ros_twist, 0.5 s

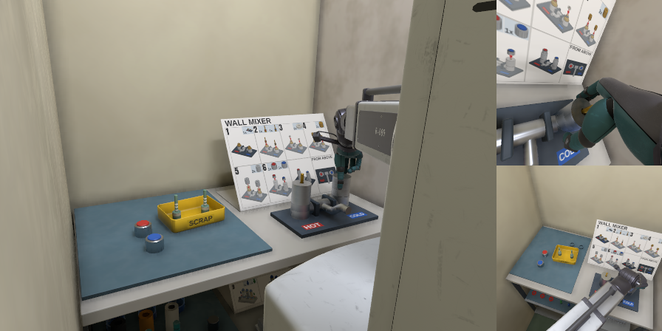R 650 -313 100, -2 0 -100, 75 -66 -1, 69, tips 15 6 122, 24 90 123, 6 89 123, -8 31 79, -18 32 70. Base. Camera -147 353 433, 88 -39 -28, -40 -92 2

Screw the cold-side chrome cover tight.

twist: {linear: {x: -0.002, y: -0.001, z: 0.001}, angular: {x: 0.00, y: -0.01, z: 1.77}}
gripper: {position: 0.058}
thumb: {thumb_x: 0.000, thumb_y: 0.009, thumb_z: 0.000}
index: {index_x: 0.000, index_y: -0.013, index_z: 0.000}
middle: {middle_x: 0.000, middle_y: -0.015, middle_z: 0.000}
ring: {ring_x: 0.000, ring_y: 0.000, ring_z: 0.000}
little: {little_x: 0.000, little_y: 0.000, little_z: 0.000}
cmd_vel: {linear: {x: 0.000, y: 0.000}, angular: {z: 0.000}}
